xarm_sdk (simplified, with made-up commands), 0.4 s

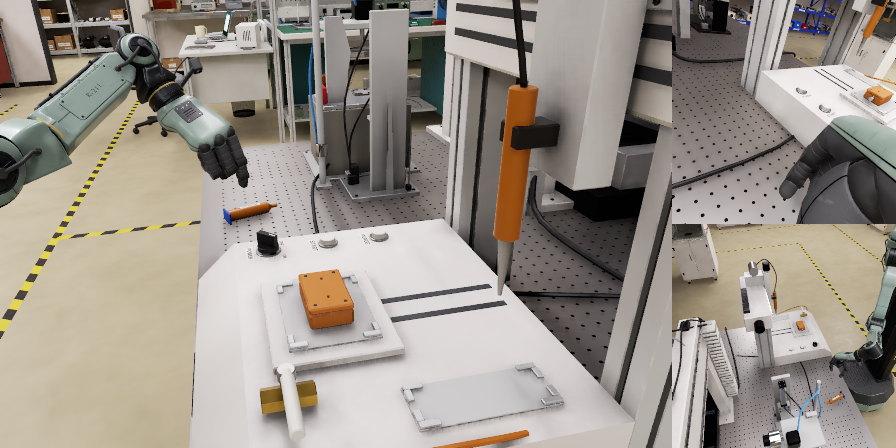R 518 351 134, 27 15 -95, 52 -85 1, 27, tips 20 24 149, 20 88 150, 8 53 90, -13 49 79. Camera 526 -615 472, 17 89 -43, 98 -21 -3
arm.set_servo_cartesian([518.1, 351.0, 133.9, 179.3, -18.4, 31.5])
arm.set_gripper_position(199)
arm.move_thumb(19.7, 24.0, 149.0)
arm.move_index(19.7, 87.6, 150.3)
arm.move_middle(8.1, 52.5, 89.9)
arm.move_ring(-13.3, 48.5, 79.3)

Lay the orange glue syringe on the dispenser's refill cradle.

arm.set_servo_cartesian([496.7, 430.4, 113.8, 180.1, -21.7, 20.7])
arm.set_gripper_position(195)
arm.move_thumb(19.8, 24.1, 149.0)
arm.move_index(19.3, 87.2, 150.4)
arm.move_middle(8.0, 52.3, 90.1)
arm.move_ring(-13.2, 48.5, 79.4)
